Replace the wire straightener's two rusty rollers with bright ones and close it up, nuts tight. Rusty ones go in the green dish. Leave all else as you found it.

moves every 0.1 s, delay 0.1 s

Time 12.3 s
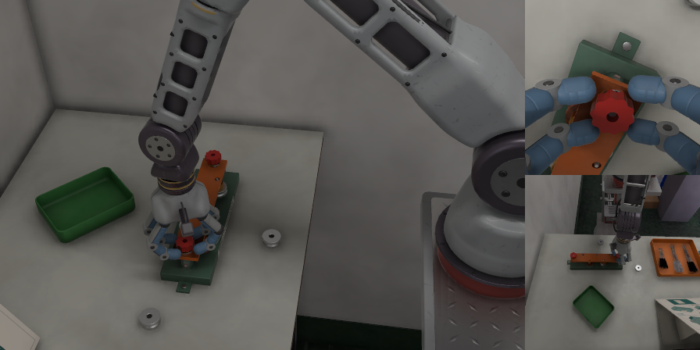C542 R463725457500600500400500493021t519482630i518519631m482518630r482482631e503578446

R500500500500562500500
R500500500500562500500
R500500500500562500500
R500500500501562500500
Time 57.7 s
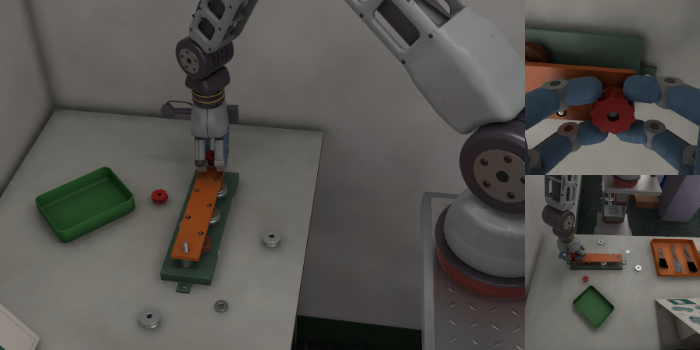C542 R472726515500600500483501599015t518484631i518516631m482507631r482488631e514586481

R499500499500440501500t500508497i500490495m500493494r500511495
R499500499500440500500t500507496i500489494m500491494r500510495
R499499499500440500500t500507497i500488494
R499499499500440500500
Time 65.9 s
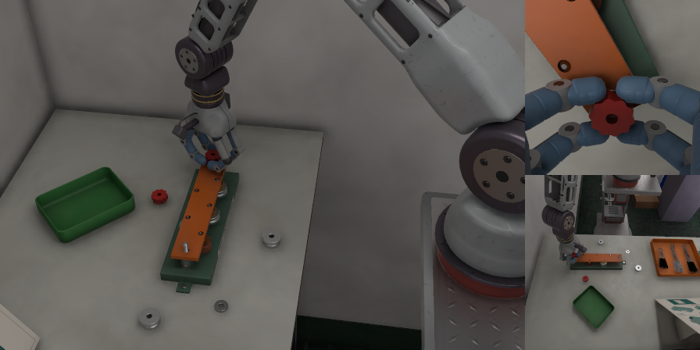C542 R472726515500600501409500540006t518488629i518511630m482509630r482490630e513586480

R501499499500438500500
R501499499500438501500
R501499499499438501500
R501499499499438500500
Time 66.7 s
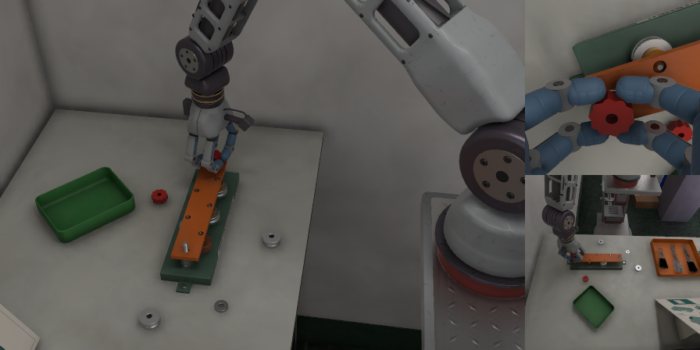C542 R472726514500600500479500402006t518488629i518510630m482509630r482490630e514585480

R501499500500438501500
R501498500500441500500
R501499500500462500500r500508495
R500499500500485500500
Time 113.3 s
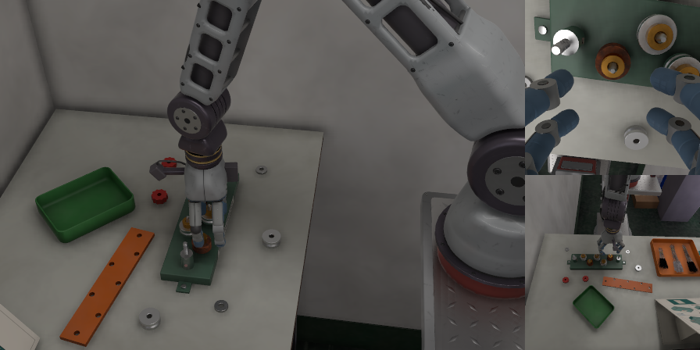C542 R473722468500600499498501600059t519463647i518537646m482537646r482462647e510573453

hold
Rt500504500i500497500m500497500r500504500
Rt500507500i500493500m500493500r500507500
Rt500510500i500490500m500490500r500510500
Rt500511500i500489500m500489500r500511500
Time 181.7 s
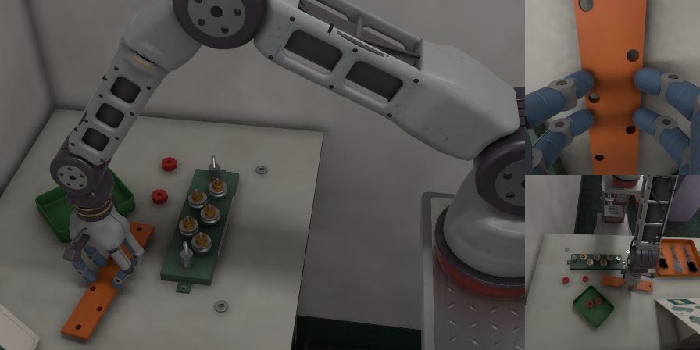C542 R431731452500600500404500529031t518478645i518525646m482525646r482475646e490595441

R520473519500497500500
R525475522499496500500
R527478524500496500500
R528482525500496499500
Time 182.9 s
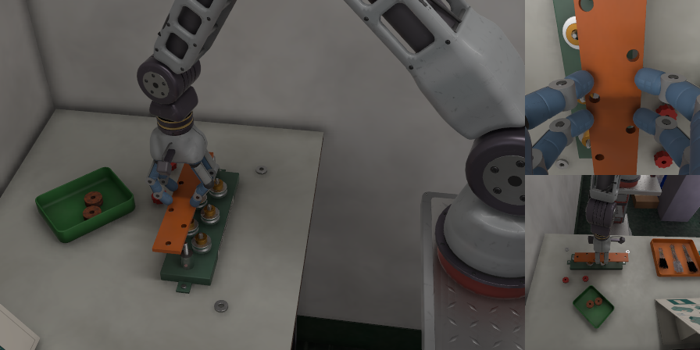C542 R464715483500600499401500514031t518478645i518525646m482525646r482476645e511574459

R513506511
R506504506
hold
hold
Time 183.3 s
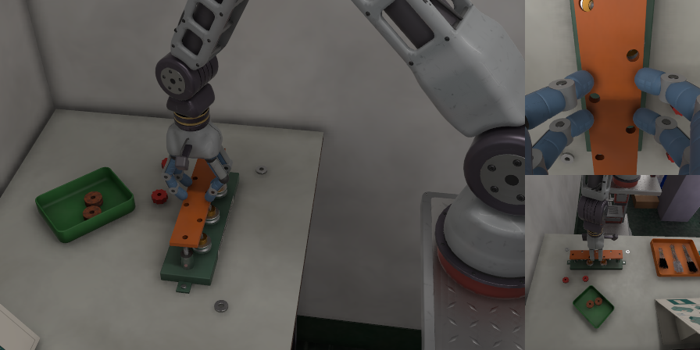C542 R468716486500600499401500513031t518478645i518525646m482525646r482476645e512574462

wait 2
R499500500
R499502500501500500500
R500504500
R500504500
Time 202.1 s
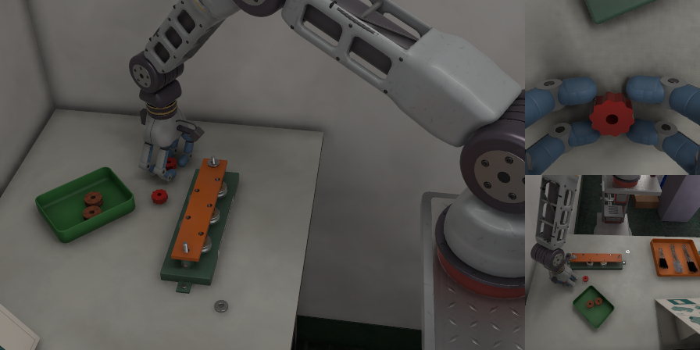C542 R448742528500600501454500411017t518483631i518516630m482516630r482484631e501613486

Rt500503500i500495500m500495500r500505500
Rt500504500i500498500m500495500r500501500
Rt500504500i500501500m500501500r500499500
Rt500500499i500497499m500498499r500503499
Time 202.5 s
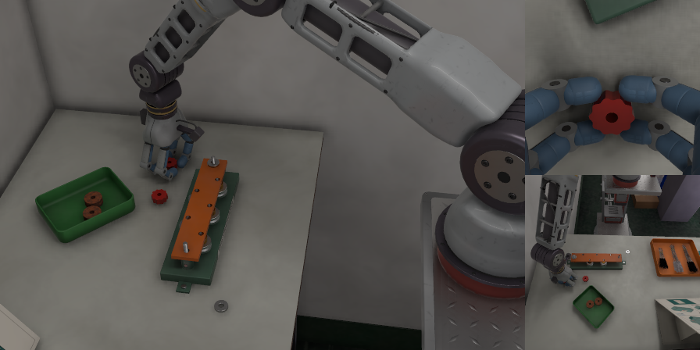C542 R448742528500600501454500411010t518486631i518513631m482512631r482487631e501613486

Rt500502497i500493496m500494496r500508496
Rt500503497i500490495m500491495r500510495
Ri500492496m500493496r500508496
R500497500t500504498m500494497
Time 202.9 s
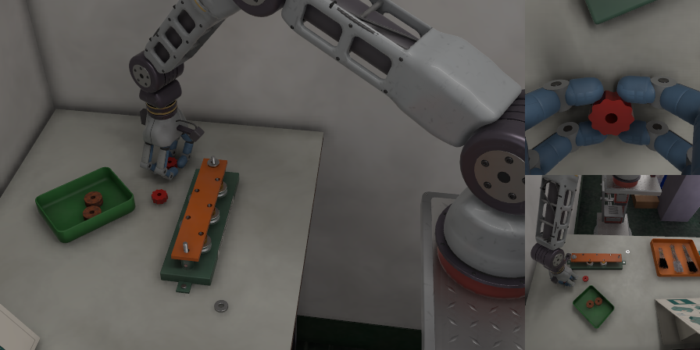C542 R448742528500600501454500411008t518487630i518511630m482509629r482490630e501613486

R500492500i500493497m500495498r500506497
R502484499500495500500
R505476497500485500500
R513467493500472500500
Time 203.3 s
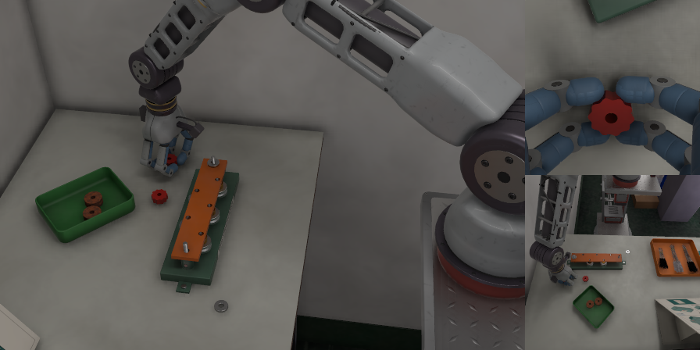C542 R448738528500600501458500409008t518487630i518511630m482509629r482490629e503607485

R523462487500458500500
R532464482500451500500
R536471479499450500500t500505498i500491496m500493497r500508497
R536481480499455500500t500506497i500490495m500492496r500509496
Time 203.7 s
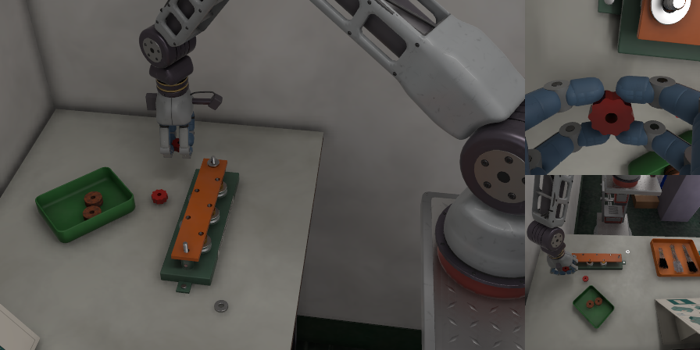C542 R458723522499600501516501401008t518487630i518510630m482509629r482490629e511589481

R532490482500464500500r500509495
R525499486500475499500
R517504491500485499500t500505498i500492496m500493497r500508496
R509505495500492500500t500504498i500493497m500495498r500506497
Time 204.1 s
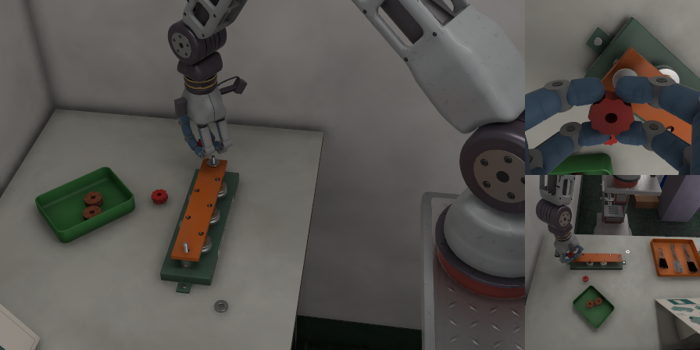C542 R471720515500600500559500419007t518487630i518510630m482508629r482491630e515582479

hold
Rm500495497
hold
hold
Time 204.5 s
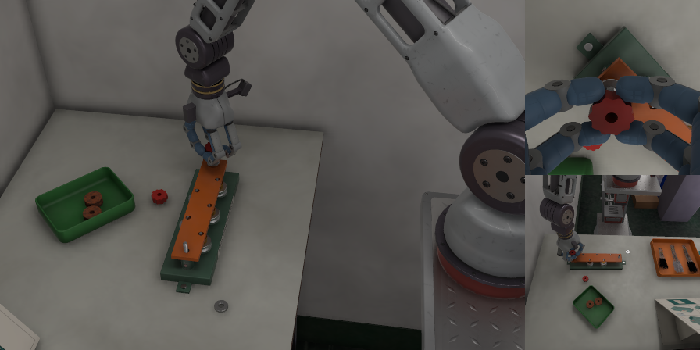C542 R472721514499600500562501422007t518487630i518510630m482509630r482491630e516582479

R500501500500500499500
R500502500
R500504500
R500504500
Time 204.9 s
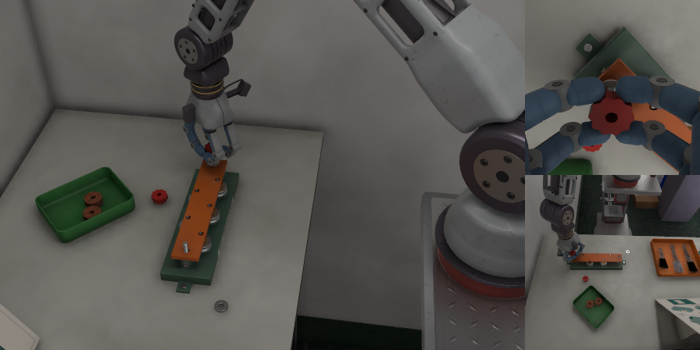C542 R472721514500600500562500422007t518487630i518510630m482509630r482491630e515582479

R500505501
R500504501
R500505500
R500505500
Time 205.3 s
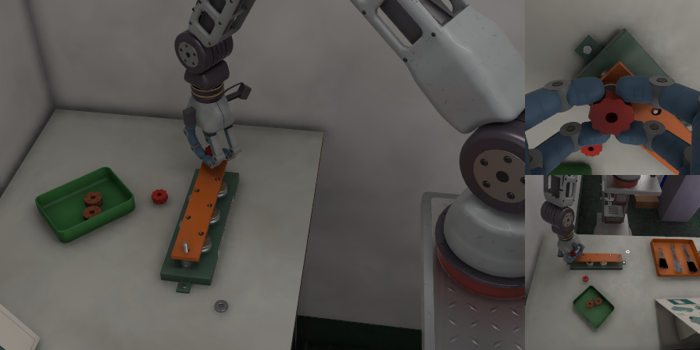C542 R472723514500600500562500422007t518487630i518510630m482509630r482491630e514584479

R500505500
R500504500
R500503500
R500503500
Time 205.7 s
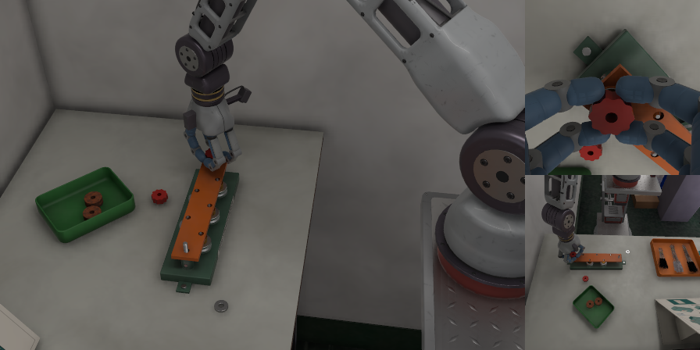C542 R472725514500600500562500422007t518487630i518510630m482509629r482490630e514585480

Rt500505497i500491495m500493496r500508496
Ri500490495m500492496r500509495
Rt500506497
Rm500492496
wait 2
R500502500499501500500
R500502500499514500500
R500503500500536500500
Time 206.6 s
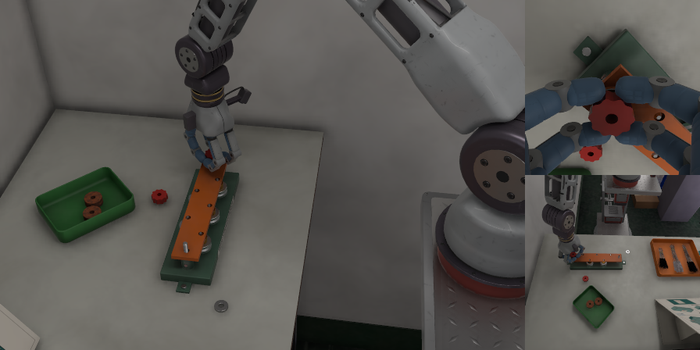C542 R472725514500600500561500420006t518488629i518510630m482508629r482491629e514585480

R500503500500552499500
R500502500500558499500
R500502500500559499500
R500502500500559500500
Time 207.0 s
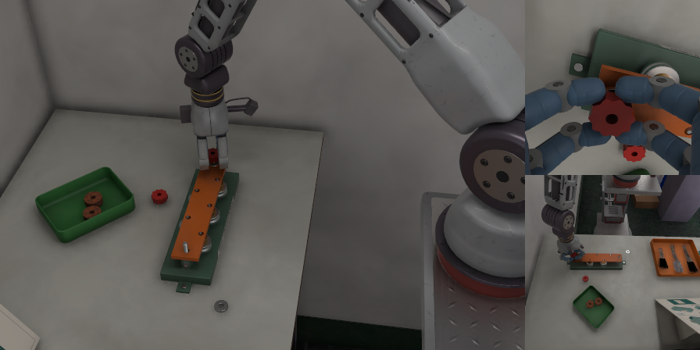C542 R472725514500600500494500400006t518488629i518510630m482508629r482491629e514585480

R501503500500559500500
R501502500500559500500
R501502500500559499500
R501503500500559499500
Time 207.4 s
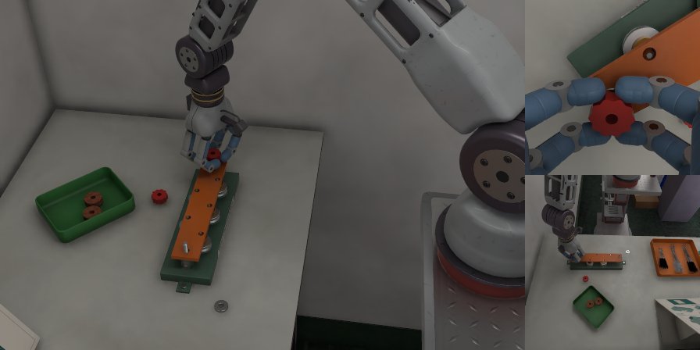C542 R472725515499600500422500438006t518488629i518510630m482508629r482491629e514585480

R501503500500559500500
R501502499500560500500
R501502499499560500500
R501503499499559499500
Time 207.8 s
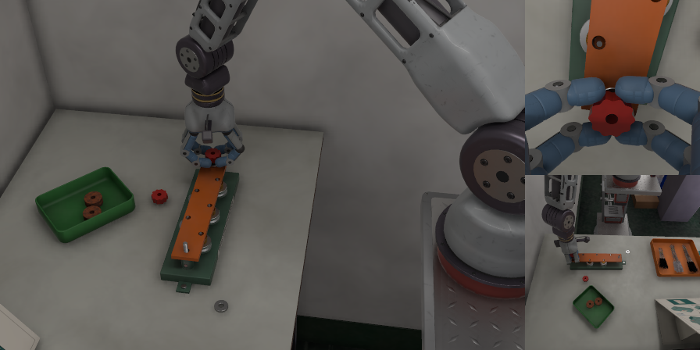C542 R472725515500600500401499516006t518488629i518510630m482508629r482491629e514585480

R501503499500559499500
R501502499500559499500
R501502499500559500500
R501503499500559499500
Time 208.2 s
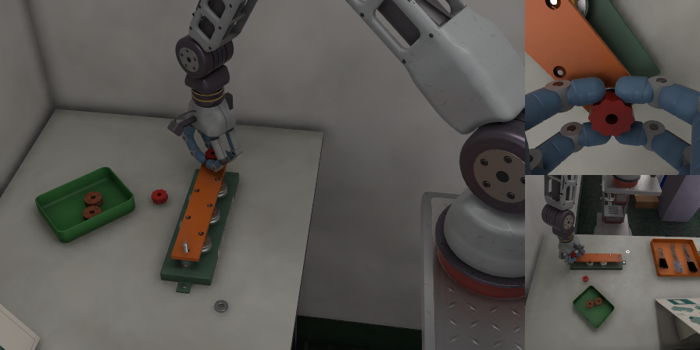C542 R472725515500600500437500578006t518488629i518510629m482508629r482491629e514585480

R501503499500559499500
R500502499500559499500
R500502499500560500500
R500503499500560500500
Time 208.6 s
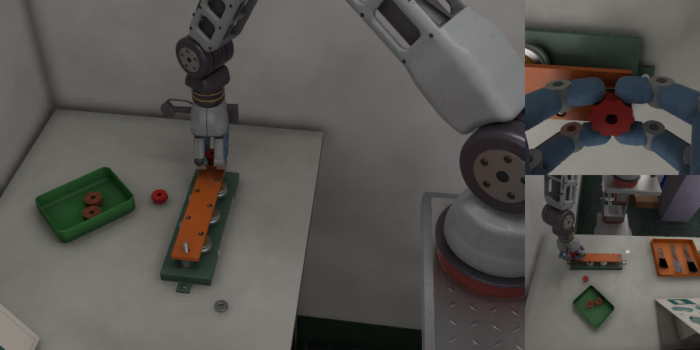C542 R472726515500600500526500597006t518488629i518510629m482508629r482491629e514585480

R500502499500559499500
R500502499500559499500
R500503499500559499500
R500502499500559499500
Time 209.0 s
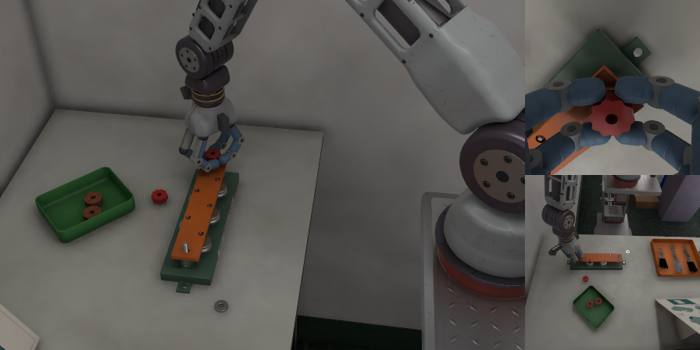C542 R472726515500600500589500546006t518488629i518510629m482508629r482491629e514585480

R500502499500559499500
R499503500500560500500
R500501500500547500500
R500498500500525500500
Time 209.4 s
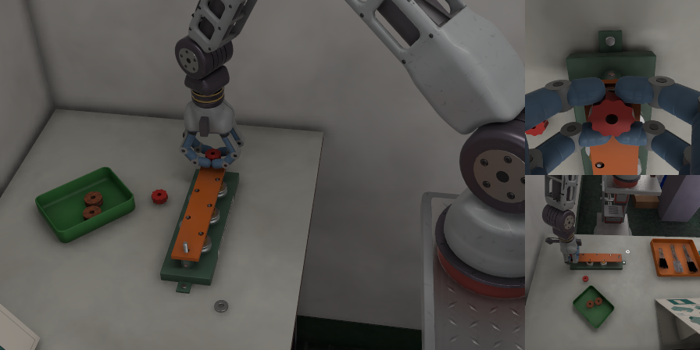C542 R472726514500600500594500465006t518488629i518510629m482508629r482491629e514585480

R500497500
R500497500t500504498i500492496m500493497r500507497
Rt500505497i500491495m500492496r500508496
Ri500490495m500492495r500509495
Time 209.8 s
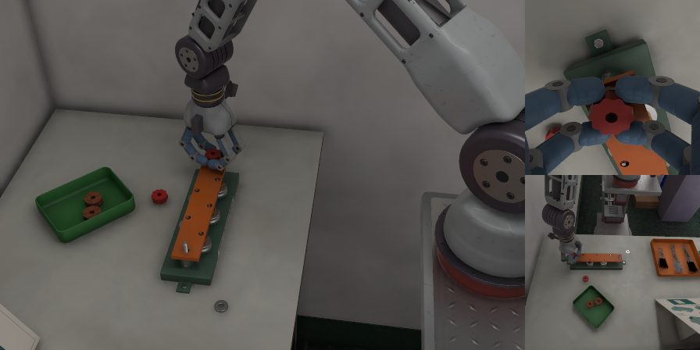C542 R472725514500600500589500454006t518487630i518510630m482508630r482491630e514585480

hold
R500500500
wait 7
R500499500500499500500r500508495
R500498500499498500500t500502498i500495496m500497497r500504497
R500498500499498500500t500497500i500503499m500505500r500496499
R500498500500498500500t500495501i500508500m500510501r500491500
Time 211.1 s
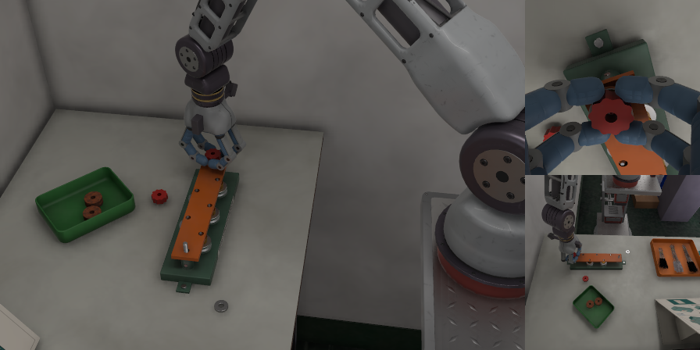C542 R472725514500600500590500456009t518486630i518511630m482509630r482489630e514585480

R500498500500497500500t500495501i500508500m500510501r500491500
R500499500500493500500t500495501i500508501m500508501r500492501
R500500500500474500500t500498500i500503501m500503501r500497501
R500500500500452500500i500501500
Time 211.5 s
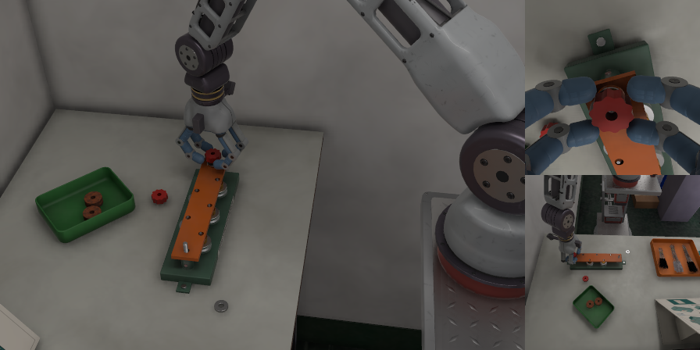C542 R472725514500600500596500471023t518481631i518519631m482519631r482481630e514585480

R500500500500440501500t500501500i500499500m500499500r500501500
R500501500500438501500t500501500
R500501500500438500500
R500501500500438500500
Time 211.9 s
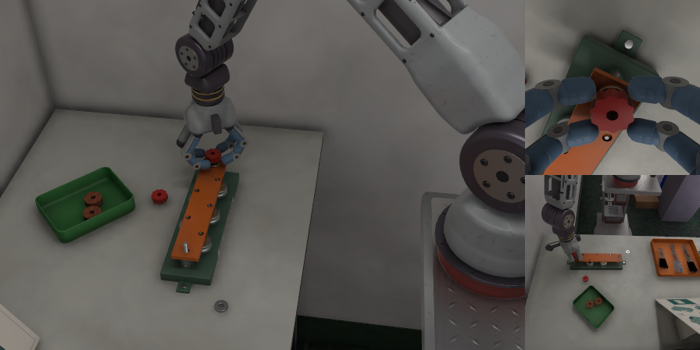C542 R472725514500600500584500555021t518482631i518519631m482518631r482481631e514585480

R500500500500438501500
R500500500500438501500
R500500500500437500500
R500500500500437500500
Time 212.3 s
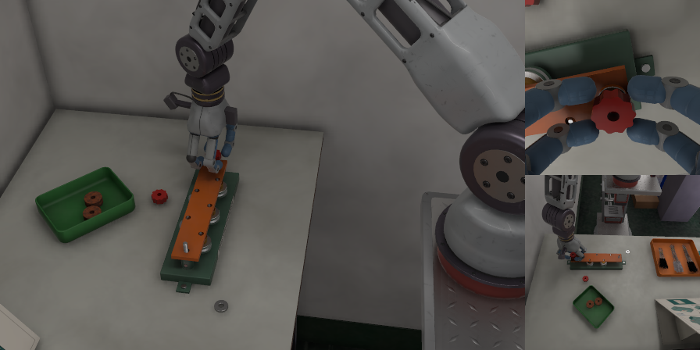C542 R472725514500600501510499599021t518482631i518519631m482518631r482481631e514585480

R500500500500438500500
R500500500500438500500
R500501500499438500500
R500500500499437500500
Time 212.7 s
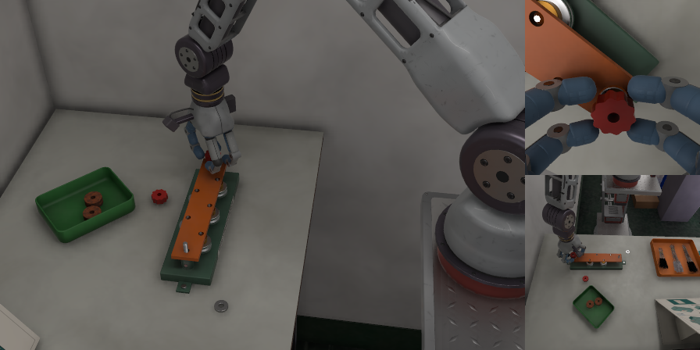C542 R472725514500600500429500571021t518482631i518518631m482518631r482481631e514585480

R500500500500437501500
R500500500500438501500
R500501500500438500500
R500501500500438500500
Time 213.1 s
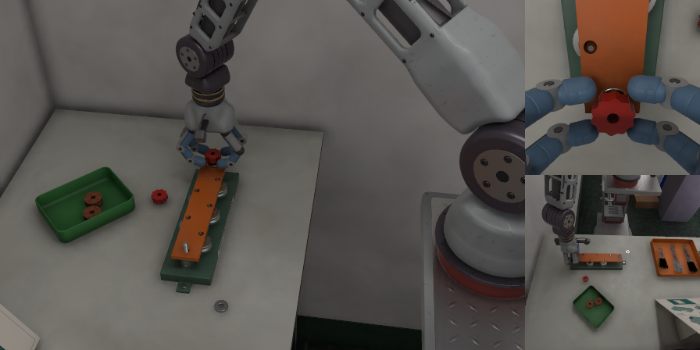C542 R472725514500600500401500490021t518482631i518518631m482518631r482481631e514585480

R500500500500437500500
R500500500500437500500
R500500500500438500500
R500500500499438501500
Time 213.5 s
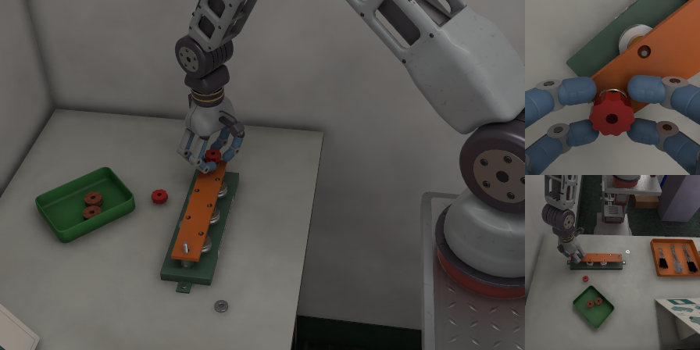C542 R472725514500600500437500422021t518482631i518518631m482518631r482481631e514585480

R500500500499438501500
R500500500500437500500
R500500500501437500500
R500500500500442501500
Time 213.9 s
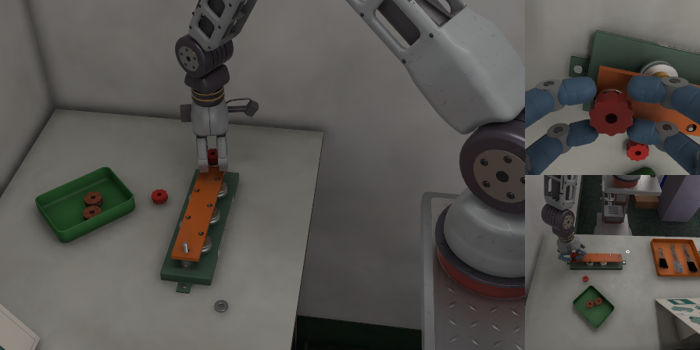C542 R472725514500600500532500405021t518482631i518518631m482518631r482481631e514585480

R500500500500463501500
R500500500500485500500
hold
hold
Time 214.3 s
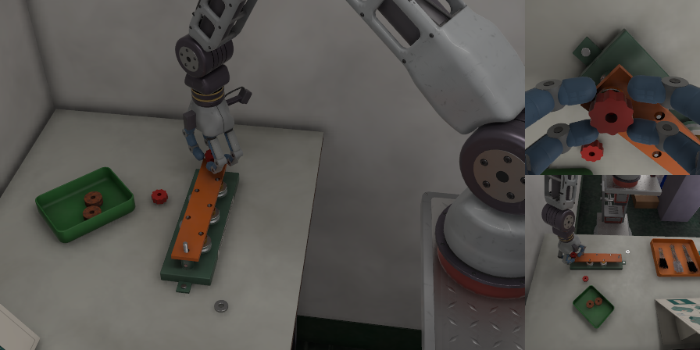C542 R472725514500600500561500421021t518482631i518518631m482518631r482481631e514585480

R500501500500501500500t500501500i500498500m500498500r500502500
R500501500500502500500t500505500i500495500m500495500r500505500
R500500500500503500500i500495500m500495500r500505500
R500499500500503500500t500504500i500495500m500495500r500505500
R500500500500502500500t500498500i500495500m500495500r500505500
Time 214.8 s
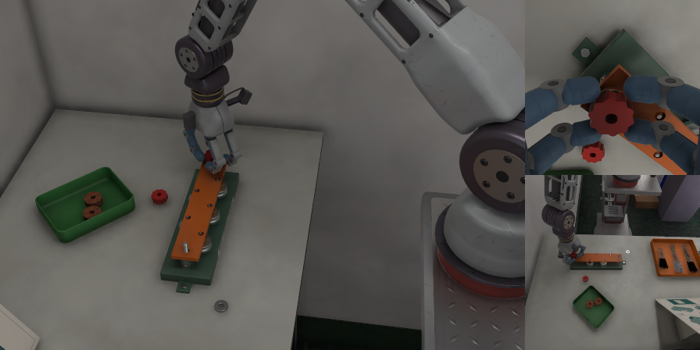C542 R472725514500600500559500419013t518485631i518514631m482514631r482485631e514585480

R500500500500506500500i500495500m500495500r500505500
R500500500500526500500t500501499i500498499m500498499r500502499
R500500500500548500500t500504498i500496497m500496497r500504497
R500500500500560499500t500506497i500494495m500494495r500507495
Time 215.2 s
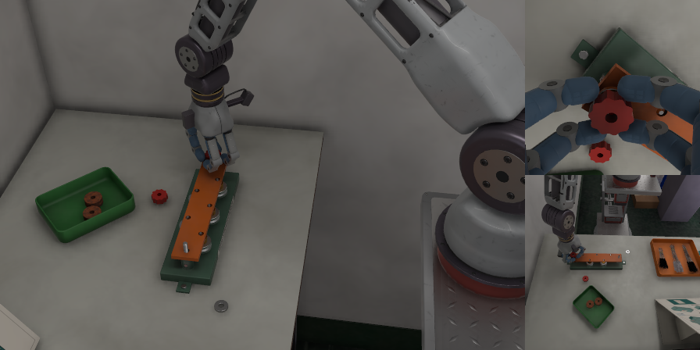C542 R472725514500600500537500407011t518484631i518511631m482511631r482488631e514585480

R500500500500562499500t500505497i500493495m500493495
R500500500500562499500t500505498i500493496m500492496r500508496
R501499500500563500500t500505498i500492496m500492496r500508496
R501499500500563500500t500504498
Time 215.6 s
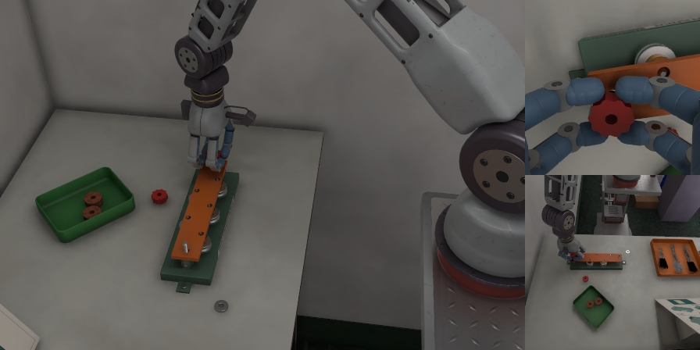C542 R472726514500600500452500412006t518488629i518510629m482509629r482489629e514585480

R501499500500562500500
R501499499500562499500
R501499499500563499500
R501499499500563499500
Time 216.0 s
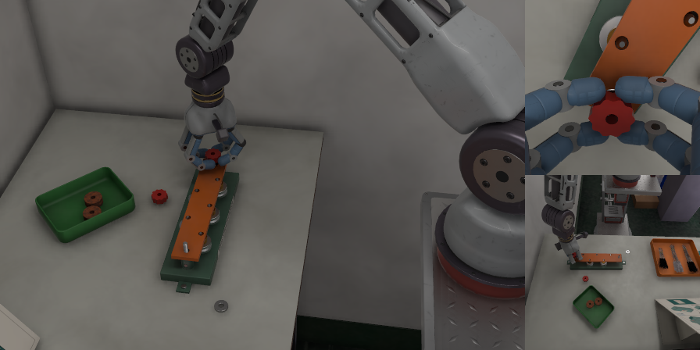C542 R472726515500600500402500483006t518488629i518510630m482510629r482490630e514585480

R501499499500562500500i500492495
R501499499500562500500
R501499499500563500500
R500499499500563499500
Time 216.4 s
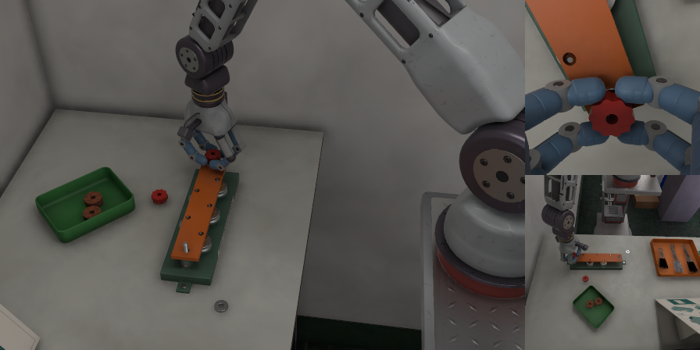C542 R472726515500600500425500566006t518488629i518510630m482510629r482490630e514585480

R500499499500563499500
R500499499500562499500
R500499499500562500500
R500499499501562500500
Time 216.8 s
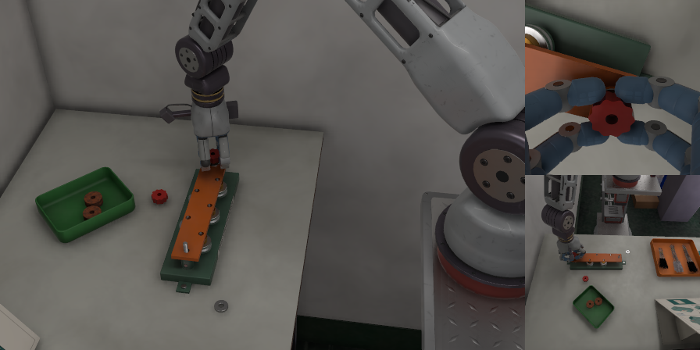C542 R472726515500600500504500600006t518488629i518510629m482510629r482490630e514585480

R500499499501563499500
R500499499500563499500r500508495
R500499499500563500500
R500499499500562500500
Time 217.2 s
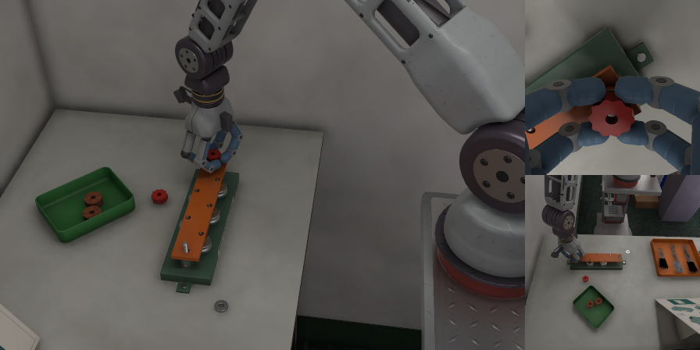C542 R472726515500600500580500560006t518488629i518510629m482510629r482490630e514585480

R499499499500562499500
R499499499500563499500
R500499500500559499500
R500499500500538500500
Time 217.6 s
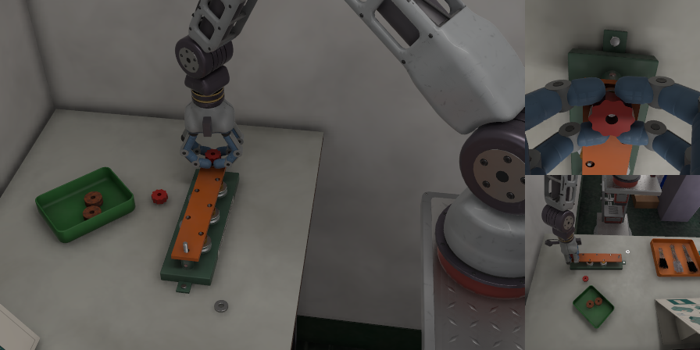C542 R472726514500600500599500486006t518488629i518510629m482509629r482490629e514585480

hold
Rt500503498i500494497m500495497r500506496
Rt500502499i500496498m500496498r500505497
hold
hold
